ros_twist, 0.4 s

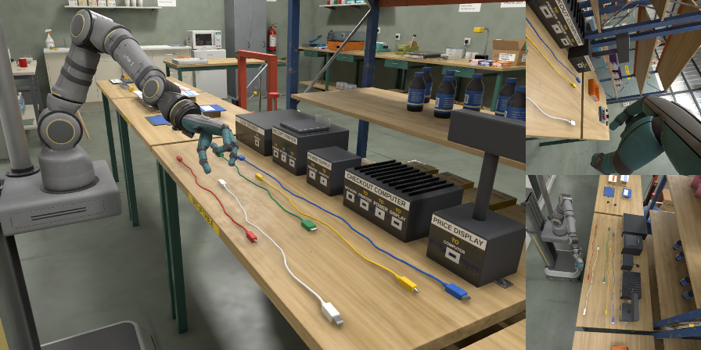R 321 -480 188, -14 -64 -76, 72 -60 36, 24, tips 13 14 104, 13 65 105, 5 37 62. Base. Camera 67 -1182 444, 41 84 -35, 90 -44 0

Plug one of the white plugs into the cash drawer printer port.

twist: {linear: {x: 0.209, y: 0.064, z: -0.074}, angular: {x: 0.05, y: -0.38, z: 0.64}}
gripper: {position: 0.024}
thumb: {thumb_x: 0.000, thumb_y: 0.000, thumb_z: 0.000}
index: {index_x: 0.000, index_y: 0.000, index_z: 0.000}
middle: {middle_x: 0.000, middle_y: 0.000, middle_z: 0.000}
cmd_vel: {linear: {x: 0.000, y: 0.000}, angular: {z: 0.000}}
